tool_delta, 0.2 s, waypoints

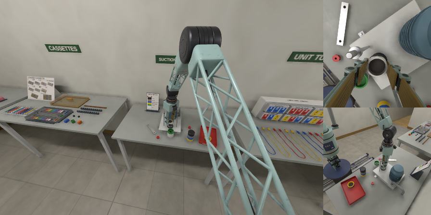R 82 725 783, 0 100 1, 78 0 63, 56. Camera 834, 0 58 81, 100 0 0

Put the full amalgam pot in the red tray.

R490472467500499501490
